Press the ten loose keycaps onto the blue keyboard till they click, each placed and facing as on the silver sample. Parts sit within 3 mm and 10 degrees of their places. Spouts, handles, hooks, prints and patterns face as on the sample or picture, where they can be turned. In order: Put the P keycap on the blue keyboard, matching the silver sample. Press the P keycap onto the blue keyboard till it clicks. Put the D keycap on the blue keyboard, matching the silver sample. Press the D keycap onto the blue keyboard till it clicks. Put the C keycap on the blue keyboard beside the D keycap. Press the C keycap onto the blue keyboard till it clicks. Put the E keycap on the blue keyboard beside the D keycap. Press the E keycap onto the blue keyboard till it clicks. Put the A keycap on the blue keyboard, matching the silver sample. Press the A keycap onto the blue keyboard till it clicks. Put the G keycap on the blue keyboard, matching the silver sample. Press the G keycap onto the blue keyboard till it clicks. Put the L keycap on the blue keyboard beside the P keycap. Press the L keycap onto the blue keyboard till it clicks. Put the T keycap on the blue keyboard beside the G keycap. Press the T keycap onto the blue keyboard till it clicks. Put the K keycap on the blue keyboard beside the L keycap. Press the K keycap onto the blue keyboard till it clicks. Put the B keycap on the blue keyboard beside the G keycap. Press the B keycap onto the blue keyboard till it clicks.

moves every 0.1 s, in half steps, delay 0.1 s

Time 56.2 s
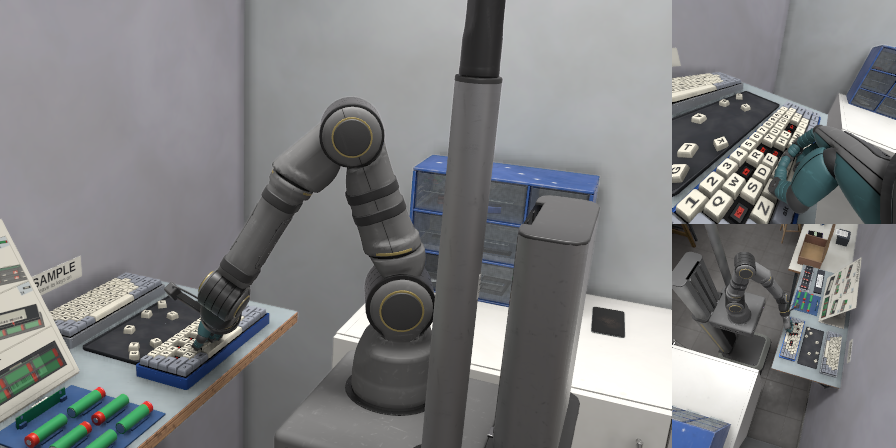C518 R446651538452586516538503593000t515533590i517543591m505536557e507548505

R499476502t499493501i498508500m500500503
R496480514502502501500t499490501i498513500m500500504
R489486526503506503500m500500504
R478488548504512507500t500495500m500500502
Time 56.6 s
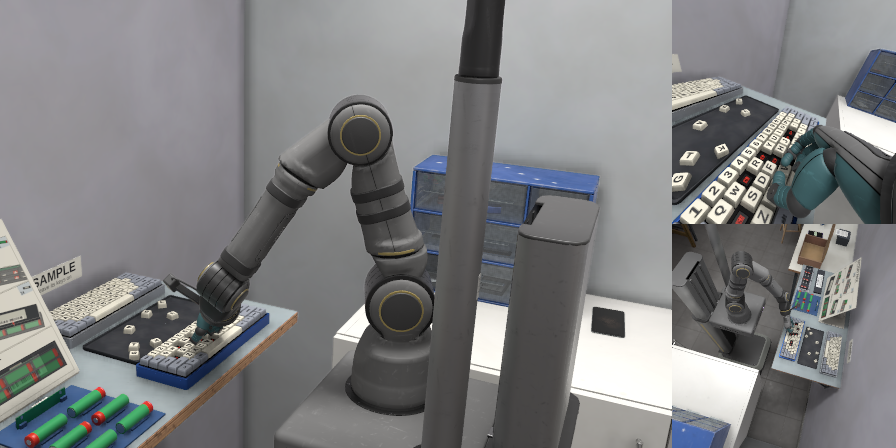C518 R445647540452586518539503592008t514525591i515554591m505536561e509547506

R470488564507516510500
R463490581508518512500
R457496591510520512500
R457500597510520512500e444526514
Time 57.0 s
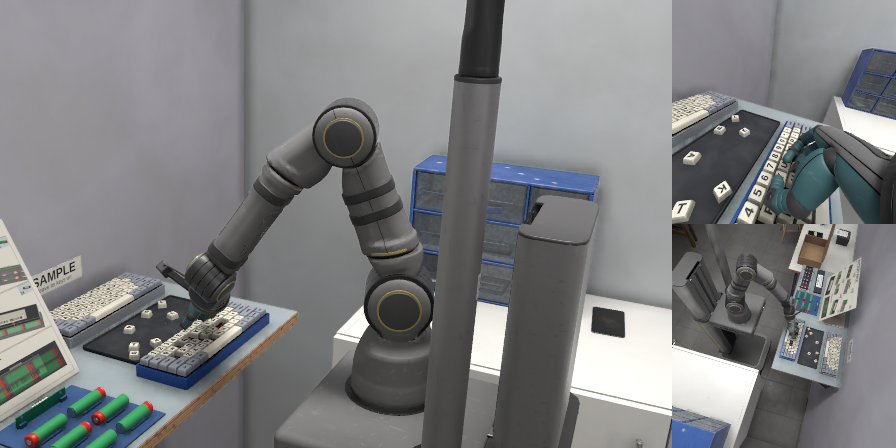C518 R439646554449581527549502587011t514523591i514556591m505536562e502549508

R457502597510520512500
R459508591510518512500
R463518581510518512500
R472530562508516508500
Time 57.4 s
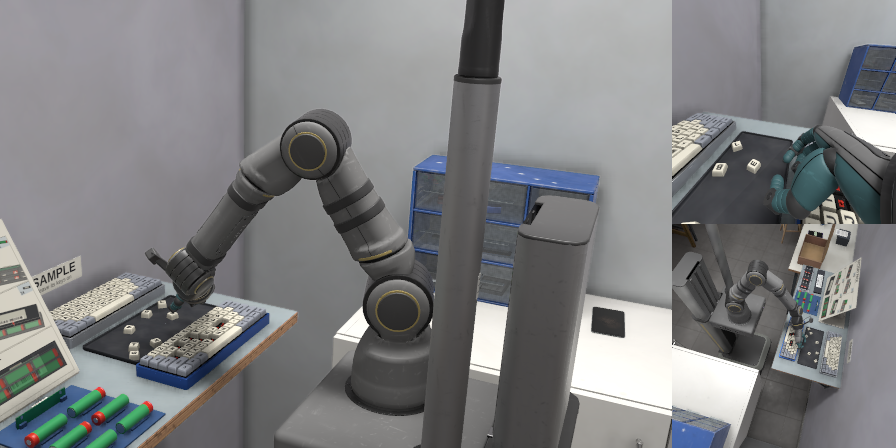C518 R431647571447576538559501581011t514523591i514556591m505536562e491555512

R481532543508512506500
R490524524
hold
hold
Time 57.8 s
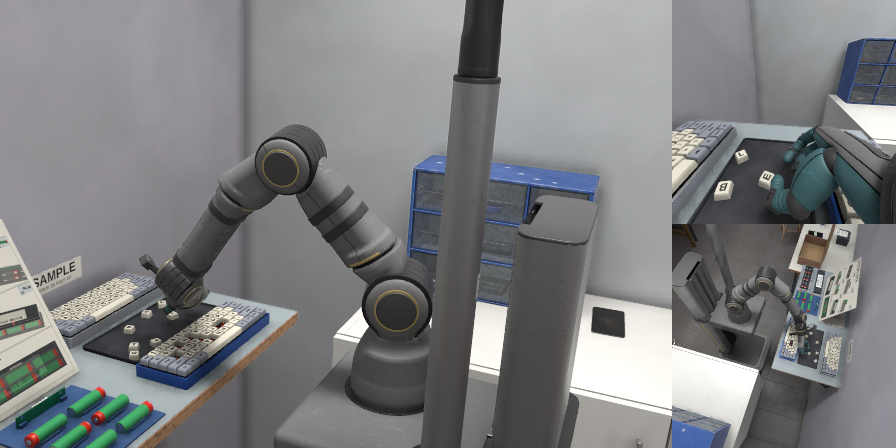C518 R429652577448573544563499577011t514523591i514556591m505536562e485561513

hold
R493504506
R487512512
R483518515498500501500
R485518513
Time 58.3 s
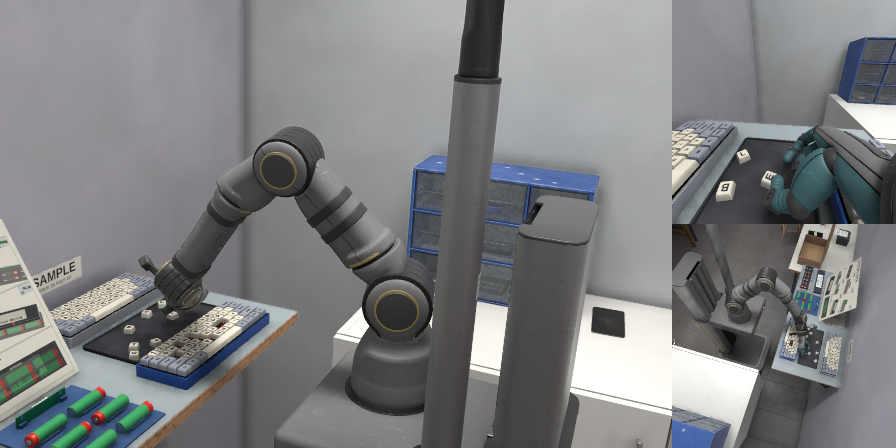C518 R427653579447573543563499577011t514523591i514556591m505536562e483562514

R490514509
R495512505t500503500i500498500
R499508502t500505500i500495500
R501506502
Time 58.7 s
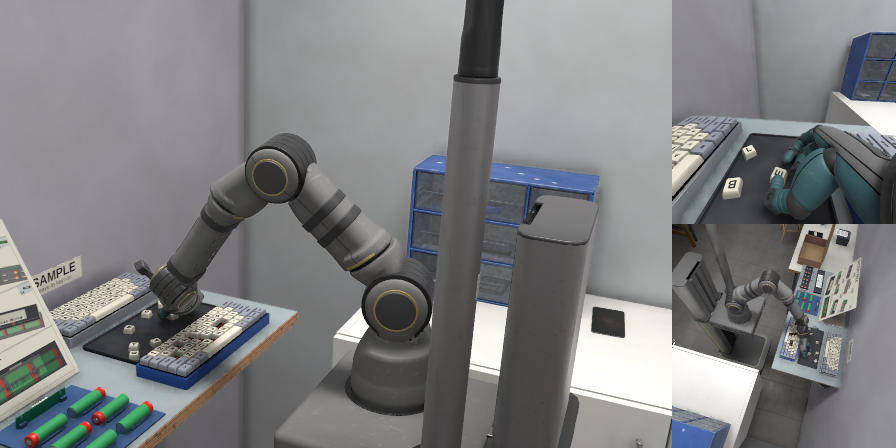C518 R426656580447573543563500578009t514524591i515555591m505536562e481564515

Ri500495500
Ri500495500
Rt500498499i500499499
Rt500500498i500499498m500500498
